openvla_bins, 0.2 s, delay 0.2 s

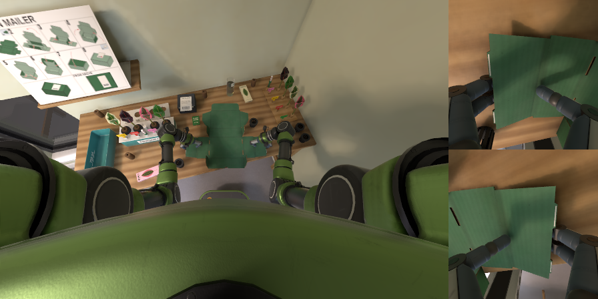R 226 -22 980, -12 36 92, 99 3 11, 37, tips 0 -27 130, 12 26 131, -12 26 131. L -202 -15 976, 11 36 93, 99 -6 -10, 37, tips 0 28 130, 12 -26 131, -12 -26 131. Base. Head 0 69. Camera 910, 0 -36 -93

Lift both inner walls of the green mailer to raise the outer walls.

129 128 127 128 131 127 47 128 128 128 128 126 128 128 126 128 126 128 127 127 125 129 47 128 126 128 128 130 128 128 130 128 128 128 128 128 128
